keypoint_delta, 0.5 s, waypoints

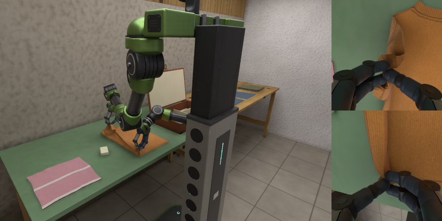R -150 615 1017, -27 92 -29, 62 40 67, 0, tips 0 -4 141, 12 6 144, -12 5 144. L -367 567 1233, -27 92 -29, 63 40 67, 0, tips 0 4 141, 12 -6 144, -12 -6 143. Base. Camera 665, 1 35 94, 100 -2 0

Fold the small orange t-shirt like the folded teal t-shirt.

R522514524482482479480487477t500520488i500482490m500484491 L540528542481489481483485483t500479487i500517491m500517491 B500500500
